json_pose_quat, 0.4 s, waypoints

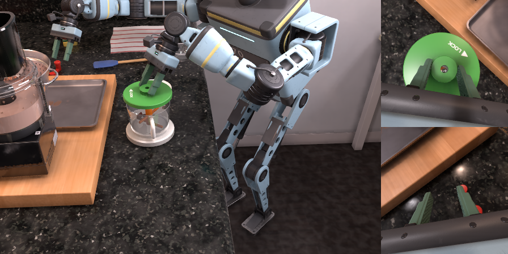R 659 -490 90, 56 26 -79, 42 -91 1, 46. L 633 55 179, 55 -7 -83, -14 -99 -1, 47. Base. Camera 1238 913 801, -54 -59 -60, -74 67 0
{"right": {"position": [0.659, -0.490, 0.090], "rotation": [0.069, -0.922, -0.206, -0.320], "gripper": 0.046}, "left": {"position": [0.633, 0.055, 0.179], "rotation": [0.015, 0.955, -0.069, 0.288], "gripper": 0.047}, "base": [0.000, 0.000, 0.000]}

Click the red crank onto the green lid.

{"right": {"position": [0.661, -0.539, 0.068], "rotation": [0.064, -0.921, -0.171, -0.343]}, "left": {"gripper": 0.037}}
